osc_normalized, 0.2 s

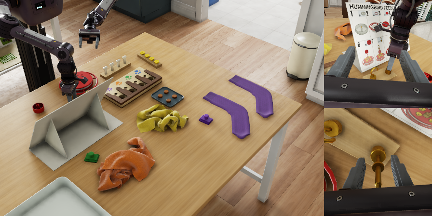R 600 -240 863, 0 0 -100, 51 -86 0, 41. L 501 -19 1047, 70 -70 -9, -70 -71 9, 72. Base. Camera 1961 -1112 2112, -50 58 -64, 76 65 0

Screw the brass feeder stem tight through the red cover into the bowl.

[0.000, 0.000, 0.000, 0.004, -0.004, 0.000, 0.26, 0.000, 0.000, 0.000, 0.000, 0.000, 0.000, -0.31, 0.000, 0.000, 0.000]
